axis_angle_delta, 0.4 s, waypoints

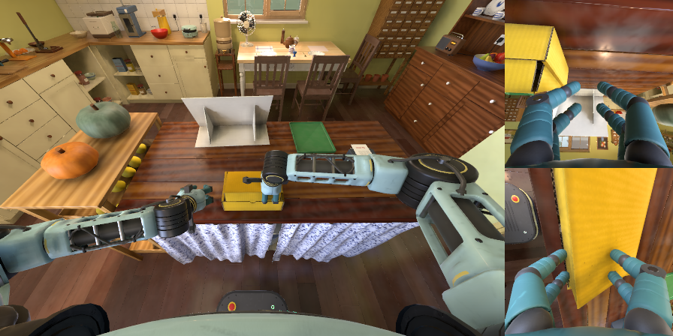R 474 -60 1005, 29 0 -96, 96 1 29, 59, tips 19 -38 132, 19 37 131, -19 37 131, -19 -38 131. L 445 186 1033, 72 3 -69, -6 100 -2, 22, tips 18 19 131, 19 -19 131, -19 -19 131, -19 19 131. Base. Head 0 50. Camera 128 1 1547, 64 0 -77, 0 -100 0

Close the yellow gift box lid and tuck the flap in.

right position: -0.6 0.0 -1.3; rotation: -0.01 1.00 0.00 17.0; gripper: 4.0; thumb: 0.0 0.8 -0.2; index: 0.0 -1.3 -0.1; middle: 0.0 -1.3 -0.1; ring: 0.0 1.3 -0.1
left position: 0.3 0.9 0.3; rotation: -0.01 1.00 0.09 5.6; gripper: 2.6; thumb: 0.0 0.2 0.0; index: 0.0 -0.2 0.0; middle: 0.0 -0.2 0.0; ring: 0.0 0.2 0.0
base: -0.1 0.1 0.0
